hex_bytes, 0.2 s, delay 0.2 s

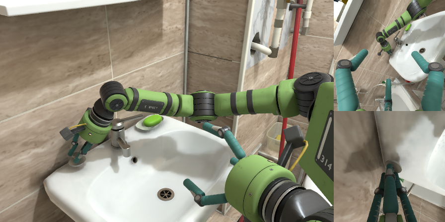R -266 503 665, -55 83 1, 83 55 -7, 20. L 71 298 390, -47 18 86, 83 43 36, 102. Camera 659, 0 47 88, 100 0 0

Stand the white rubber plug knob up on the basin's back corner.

80881A82A800800800DE0800800800800800800000
